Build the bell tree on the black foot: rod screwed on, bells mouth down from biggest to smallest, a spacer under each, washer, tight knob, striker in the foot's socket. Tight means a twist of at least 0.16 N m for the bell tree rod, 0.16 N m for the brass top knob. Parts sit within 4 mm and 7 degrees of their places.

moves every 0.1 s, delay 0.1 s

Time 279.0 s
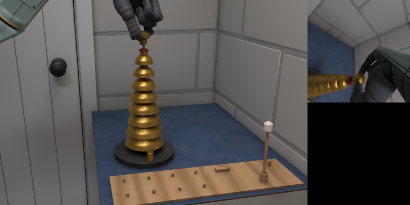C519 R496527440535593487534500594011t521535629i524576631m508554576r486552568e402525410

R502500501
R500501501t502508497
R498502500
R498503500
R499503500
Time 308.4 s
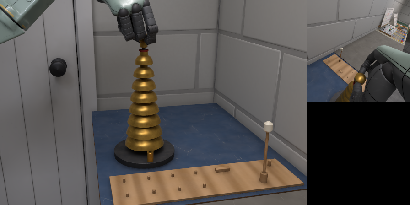C519 R495530440529595513541500409011t522535629i524576630m508554576r486551568e400524424

hold
R499499499500500500500
hold
Rt501507498i501492497
Rt500502499i500497499
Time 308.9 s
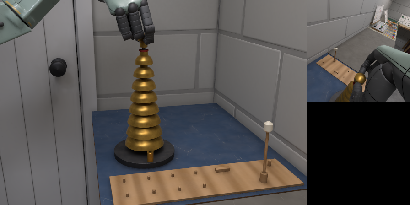C519 R495530440529595511539499408011t522535629i524576630m508554576r486551568e400524424

Rt500499500i501500500
Ri500500499
R500500500500497500500t500499499i500500499
R501501499501483500500t500499499i500501499
R501500498501469500500t500497501i500503500
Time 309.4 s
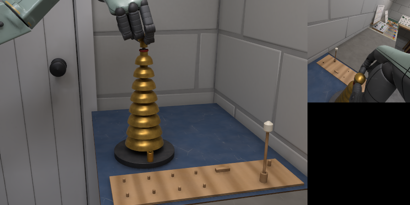C519 R495530440528595513544500410013t523533629i523578630m508554576r486551568e398525422

R500499498500465500500t500495501i499506500m500499504r500499503
R501499499500465500500t500496500i499505500m500499507r501498507
R502500500501466499500t500499499i500502500m500500507r501497508
R502500500501467499500t500501500m500500507r500499506
R502499500500468499500i500499500m500500506r500500505
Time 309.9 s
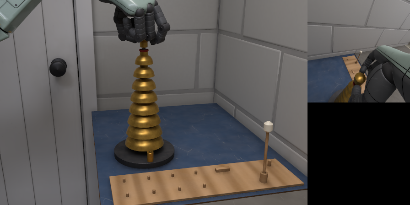C519 R494530440513595527590501456020t522529629i523583630m508553583r487548576e392527413

R501500499501469500500t500501500m500499505r500500503
R501500499501468500500
R502499500501467500500r500500501
R502499500501467500500
R502500500501465500500
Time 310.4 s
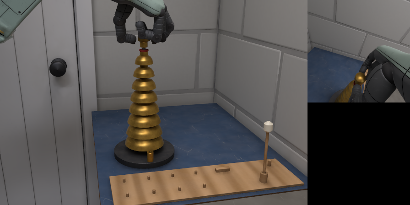C519 R494530440494595530599501516018t522530629i523582630m508552589r487548579e400525409

R502500501500463500500
R502499501500462500500
R502499501501461500500
R501499501501463501500
R501499500500477501500
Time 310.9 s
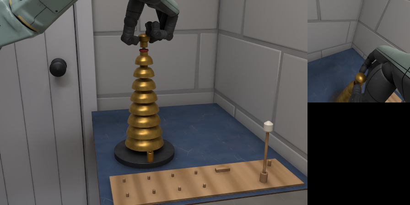C519 R494530441476595519563500577018t522530629i523582630m508552589r486549580e419517405

R501499500500492500500
hold
hold
hold
hold
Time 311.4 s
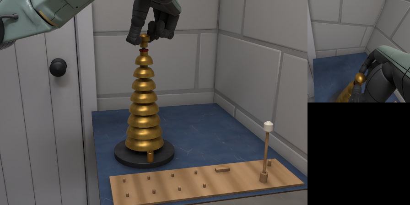C519 R494530440474595516552500585018t522530629i523582630m508552589r486549580e421516405

Rt500503500i500497500
R500499501t500505500i501495500
R499499500i501495500
R499500500t500501500i501495500
Rt500498500i499500500
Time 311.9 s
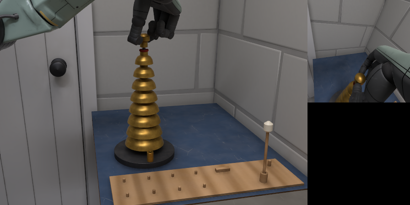C519 R494530440474595516552500585012t522534629i524577631m508552589r486549580e421516405

R500501500500503500500t500501498i500497498m500500499r500500499
R500501499500517500500t501506497i501493497m500500496r500500496
R499500499500533500500t501509497i502491496
R497499499500539500500m500500496r500500496
R498499499500538500500t501510497i502491497m500500496r500500497
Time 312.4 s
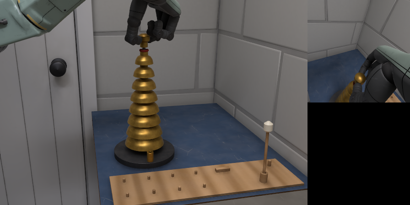C519 R494530440480595524578501563010t522534628i524576630m508552585r487549576e410522406

R498500499500537499500m500500496r500500497
R498500500500536499500i501490496m500500496r500501497
R498500500500534500500m500500496r500501497
R498500500499533500500
R499500501499532500500m500501497r500501497
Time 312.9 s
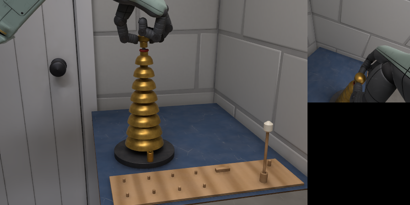C519 R494530440500595532600501498010t522535628i524576630m508552579r486550571e394527411

R499500501499531500500
R498500501499531500500
R498500501499532500500m500501499r500501498
R499500501499533500500
R499500501500534500500
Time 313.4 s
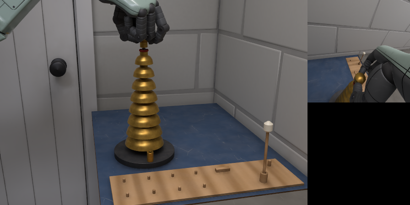C519 R494530440518595525580500440011t522535628i524576630m508554576r486551567e393527416

R499500501500536500500
R499500502499534501500
R500500501499521501500
hold
hold
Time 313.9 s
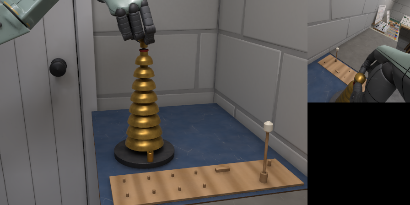C519 R495530440529595512539500408011t522535628i524576630m508554576r486551567e400524424

hold
R500499500t501507498i501492497
Rt500503499i500497499
Rt500500499i500500499
R500500500500498500500t500499500i500500499
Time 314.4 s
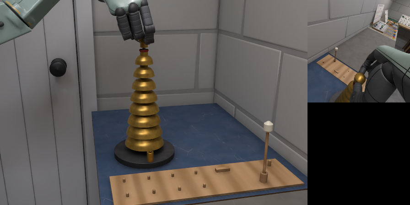C519 R494530440528595512539500408011t522535629i523577631m508554576r486551567e400524424

R501501499500484500500i500500499
R501500499500469500500t500499500i500501500
R501500498501464500500t500497500i500502500
R501500498501465500500t500494501i500504500
R501500499500466499500t500495500
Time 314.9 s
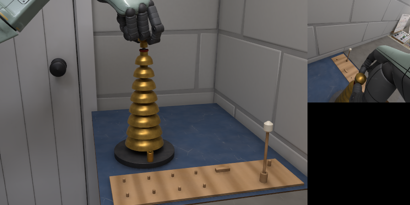C519 R495530440519595523575501434016t522532629i523579630m508554576r486551567e393527416

R501500500500467499500t500499499m500499504r500499504
R502499500501468500500m500499507r500498506
R502500500501468500500t500502500m500500507r500499506
R501500500501468500500m500500507r500499507
R501500500501468500500m500499506r500499506
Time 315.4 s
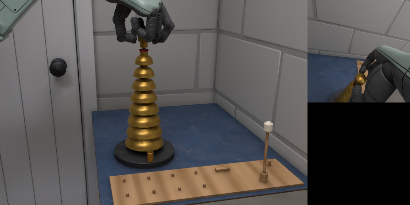C519 R495530441502595530600501491019t522530629i523582630m508553583r486550573e395527410

R502500500501466500500m500499505r500499505
R502500500501465500500
R502499500501463500500
R501499501500461500500
R501500501500460500500
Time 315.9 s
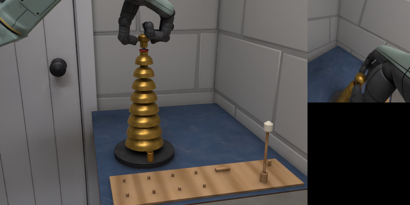C519 R494530441483595525583500555018t522530629i523582630m508552589r487548579e411521406

R501500501501463501500
R501499501501477501500
hold
R499499500500499500500
hold
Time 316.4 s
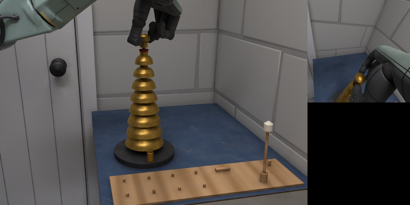C519 R495530441473595516552500586018t522530629i523582630m508552589r487548580e422516405

Rt500502500i500499500
R501500500t500505500i500495500
hold
Ri500495500
Rt500498499i501495500
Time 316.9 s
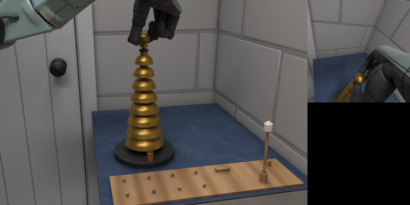C519 R494530441473595516552500586012t522533629i523578630m508552589r487548580e422516405

Rt500499499i500499499
R500501500500503500500t501504498i501496498m500500497r500500498
R499500499500517500500t501509497i501493496m500499496r500500496
R498499498500533500500t501509497i502492497m500500496
R498499498500539500500t501510497i502491497m500500496r500500496
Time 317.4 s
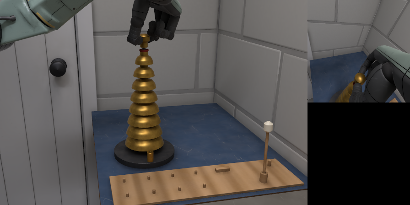C519 R495530440476595521567500574011t523534628i524576630m508552586r487549577e414520406

R498499499500539499500i502490496m500500496r500500497
R498500500499537499500m500500496r500500497
R498500500499535500500m500500496r500501497
R498500500500534500500
R498500500500533499500m500500497r500501497
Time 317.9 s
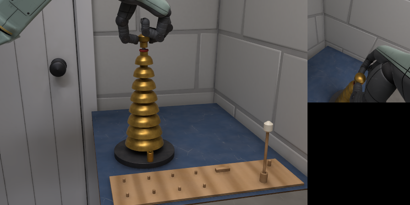C519 R495530440496595531599501511010t522535628i524576630m508552580r487549571e396527410

R498500500499532499500
R499500501499531500500m500501498r500501497
R499500501500531500500
R499500501500532500500
R499500501499533500500m500501499r500501500
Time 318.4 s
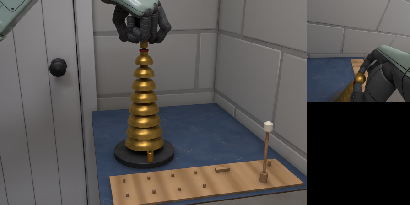C519 R494530440515595528587500451010t522535629i524576630m508553577r486551568e391527415

R499500501499534501500
R499500502499536501500
R499500502499535501500
R500499501500522501500
hold
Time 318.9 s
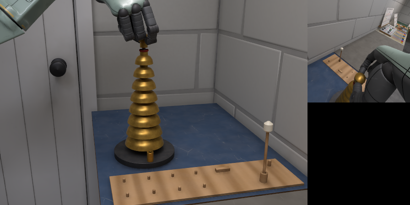C519 R494530440529595513541500409011t522535629i524576630m508554576r486551568e400524424

hold
hold
R500500500499500500500
hold
Rt501505498i500495498
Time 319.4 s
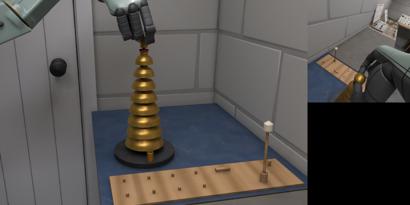C519 R494530440529595511538499408011t522535628i524576630m508554576r486551568e400524424

R500499500t500500501i500499500
Rt500499500i500501500
R500500500
R500501499500491500500t500499499i500500499
R501501499500475501500t500498499i500501499
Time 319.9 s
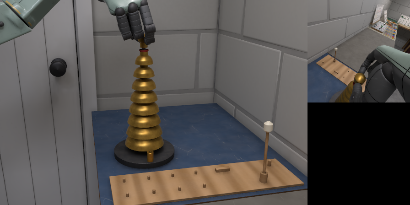C519 R495530440528595512540500408013t522534629i524578631m508554576r486551568e399524423

R501500498501466501500t500494501i500505499m500500501r500500501
R501499498501464500500t500495501i499506500m500499506r500498505
R501499499501465499500t500498500i499503500m500498509r500499506
R501500500501467499500t500501499m500498509r500499507
R501500500500468499500m500500507r500499506
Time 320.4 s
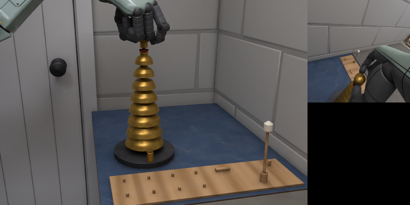C519 R495530440515595527587501450020t522529629i523583630m508552583r486550573e392527414

R501500500500468499500t500501500r500498505
R502500500501468500500r500499503
R502500499501468500500m499500501
R502500499501467500500
R502500500501466500500m500500501
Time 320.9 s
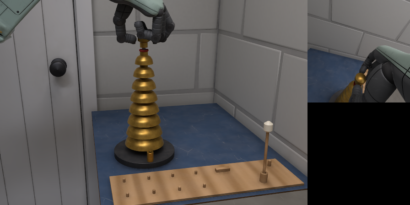C519 R494530440497595530599500510019t522530629i523583630m508552589r487548579e398526409

R502500501500464500500
R501500501500463501500
R501499501501461501500
R502499501501460501500
R502499501500469500500
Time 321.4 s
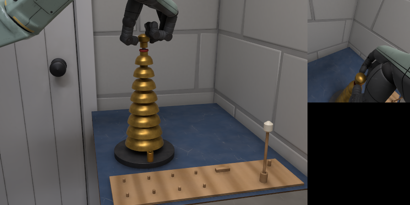C519 R494530441478595521568500573019t522530629i523583630m508552590r487548579e418518405

R501499501500485500500
hold
R498499500
hold
hold
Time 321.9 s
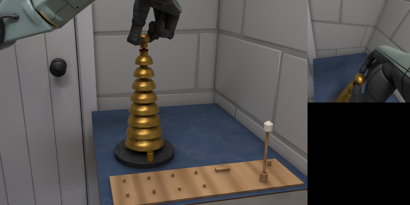C519 R494530441474595516551500586019t522530629i523583630m508552590r487548579e421516405

Rt500502500i500499500
Rt500505500i500495500
hold
Ri500496500
R500500500t500497500i500495501
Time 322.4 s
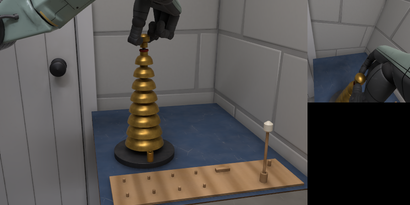C519 R494530441474595516552500586013t522533629i523578630m508552590r487548579e421516405

R500500500500503500500t500497500i500499500
R500501500500518500500t501502498i501497498m500500499r500500499
R499501498500533500500t501508497i501494496m500499496r500500496
R498500498500539500500t501509497i501493497
R498499499500539500500t501508498i501492497m500500496r500500496
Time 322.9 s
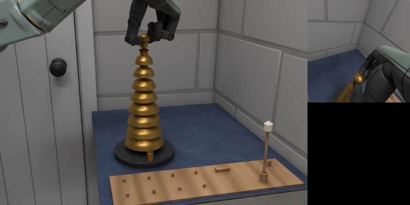C519 R495530440480595524577501563011t522534628i524576629m508552587r487548577e410522406

R498499500500537499500m500500496r500500497
R498499500500536499500t502509497i502490496m500500496r500500497
R498499500500535500500t502509497m500500496r500501497
R498500501499533500500m500500496r500501497
R499500501499532499500m500500496r500501497
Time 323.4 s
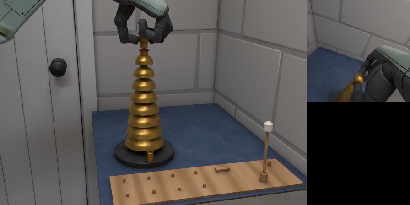C519 R495530440500595531600501499010t522535628i524576630m508552580r487549571e394527410

R499500501500532499500
R499499501500532500500m500501498r500501498
R499500501499532500500
R499500502499533500500
R499499502499535500500i501490496m500501499r500501499
